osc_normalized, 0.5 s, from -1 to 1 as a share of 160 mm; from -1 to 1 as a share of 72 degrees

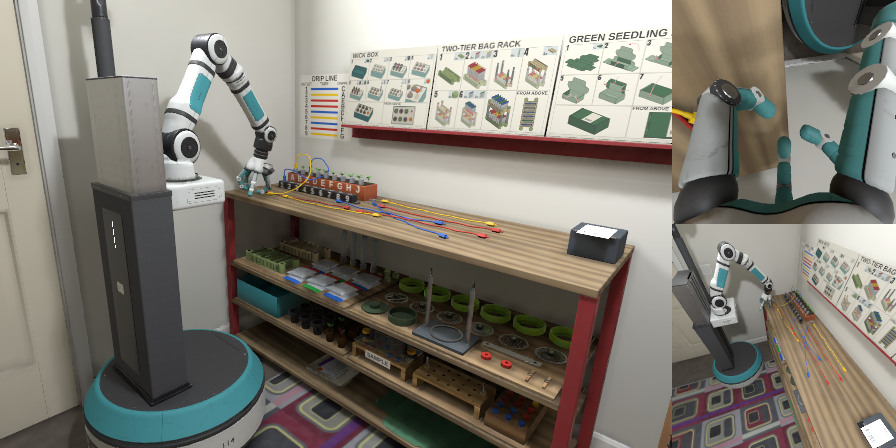R 461 156 810, -19 18 -96, -49 83 25, 40, tips 0 -28 132, 112 -36 130, 16 23 133, -16 22 133, -113 -37 129. Base. Camera -623 -1312 1173, 71 65 -27, 68 -74 2

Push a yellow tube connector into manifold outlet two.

[0.430, 0.028, 0.408, -0.089, -0.151, 0.159, 0.50, 0.000, 0.000, 0.000, 0.000, 0.000, 0.000, 0.000, 0.000, 0.000, 0.000, 0.000, 0.000, 0.000, 0.000, 0.000, 0.000, 0.000, 0.000]
